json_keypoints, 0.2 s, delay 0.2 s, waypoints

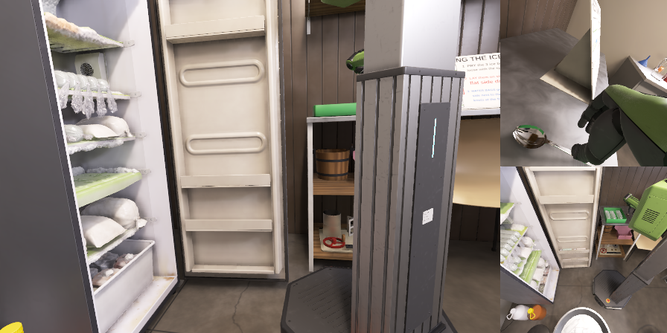R 387 -624 944, 1 -13 -99, -76 -65 8, 27, tips 15 26 124, 21 68 125, 4 67 125, -12 68 122. Base. Camera -476 668 882, 85 -50 -19, -51 -86 -5
{"arm": {"points": [385.6, -608.3, 1062.8, 404.7, -608.9, 942.1, 369.5, -639.2, 945.7], "thumb": [14.9, 25.9, 124.5], "index": [21.0, 67.7, 125.5], "middle": [4.0, 67.2, 125.4], "ring": [-12.4, 67.8, 121.7]}, "base": [0.0, 0.0, 0.000]}

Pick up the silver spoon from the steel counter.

{"arm": {"points": [391.2, -615.5, 1039.8, 410.2, -616.3, 919.0, 374.8, -646.9, 922.8], "thumb": [15.0, 26.4, 124.5], "index": [21.0, 67.0, 125.6], "middle": [4.0, 67.4, 125.4], "ring": [-12.5, 68.4, 121.7]}}
